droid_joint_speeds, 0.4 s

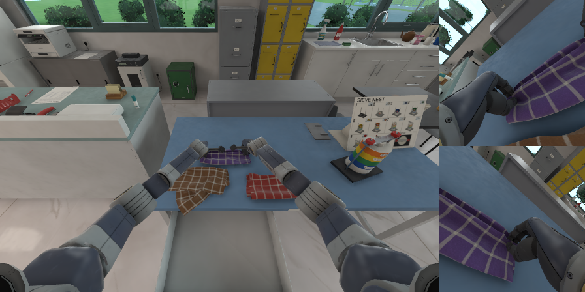R joints 11 57 -60 33 29 -35 28, 733 -142 815, 13 1 -99, 99 3 13, 0, tips 18 46 120, 22 60 125, 4 58 124, -13 53 122, -28 55 109. L joints 2 55 -55 35 13 -42 45, 718 79 816, 13 0 -99, -99 -3 -13, 0, tips 15 -45 121, 19 -59 126, 4 -58 125, -13 -52 122, -28 -55 109. Torso joints 612. Base. Head 0 44. Camera 113 0 1478, 72 0 -70, 0 -100 0

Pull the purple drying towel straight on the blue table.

[0.03, 0.02, 0.00, 0.11, -0.04, -0.13, 0.06, 1.00, 0.000, 0.000, 0.000, 0.000, 0.000, 0.000, 0.000, 0.000, 0.000, 0.000, 0.000, 0.000, 0.000, -0.002, 0.000, 0.04, 0.01, 0.01, 0.11, 0.06, -0.09, -0.09, 1.00, 0.000, -0.002, 0.000, 0.000, 0.000, 0.000, 0.000, 0.000, 0.000, 0.000, 0.000, 0.000, 0.000, 0.000, 0.000, 0.000, 0.000, 0.000, 0.000, 0.00, 0.00]
